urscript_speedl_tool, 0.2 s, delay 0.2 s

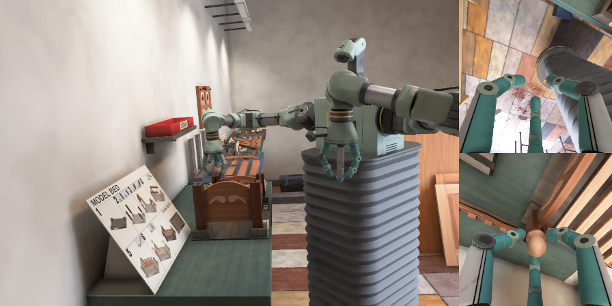R -92 355 1552, 0 100 -2, -13 -2 -99, 35, tips 0 -26 146, 23 13 145, -22 11 145. L 287 252 954, -4 100 4, -70 -6 71, 38, tips 0 28 147, 23 -13 147, -23 -13 146. Base. Camera 506, -1 17 98, 100 8 0

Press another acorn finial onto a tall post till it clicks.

speedl(in_tool([-0.002, 0.000, -0.068, 0.00, 0.00, 0.00]), a=5) # right
rq_move(181) # right
set_thumb([0.000, 0.000, 0.000]) # right
set_index([0.000, 0.000, 0.000]) # right
set_middle([0.000, 0.000, 0.000]) # right
speedl(in_tool([0.000, 0.000, 0.000, 0.00, 0.00, 0.00]), a=5) # left
rq_move(186) # left
set_thumb([0.000, 0.000, 0.000]) # left
set_index([0.000, 0.000, 0.000]) # left
set_middle([0.000, 0.000, 0.000]) # left
set_base([0.000, 0.000, 0.00])
